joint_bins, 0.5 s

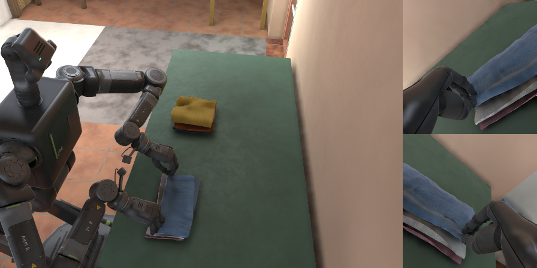R joints 44 46 -61 138 11 -91 70, 414 -150 859, 22 0 -98, 98 0 22, 0, tips 16 38 125, 22 52 126, 8 52 126, -13 47 122, -28 49 110. L joints 76 34 -95 132 19 -96 97, 415 75 860, 22 0 -98, -98 0 -22, 0, tips 17 -45 121, 23 -60 126, 5 -54 124, -12 -50 121, -28 -53 109. Torso joints 255. Base. Camera 624 -778 1878, -8 73 -68, 99 12 2

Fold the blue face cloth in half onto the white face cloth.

127 128 128 128 127 128 128 0 128 128 128 128 128 128 128 128 128 128 128 128 128 128 128 127 127 127 128 125 127 129 0 128 128 128 128 128 128 128 128 128 128 128 128 128 129 128 128 128 128 128
